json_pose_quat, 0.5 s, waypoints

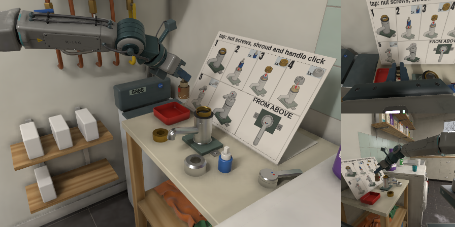R 716 16 958, 76 -20 -62, -26 -97 -1, 9. Base. Camera 97 -405 1235, 70 54 -47, 61 -80 -1
{"arm": {"position": [0.716, 0.016, 0.958], "rotation": [0.052, 0.892, -0.120, 0.433], "gripper": 0.009}, "base": [0.000, 0.000, 0.000]}

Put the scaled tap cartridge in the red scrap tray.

{"arm": {"position": [0.748, 0.088, 0.904], "rotation": [0.037, 0.894, -0.091, 0.437], "gripper": 0.000}}
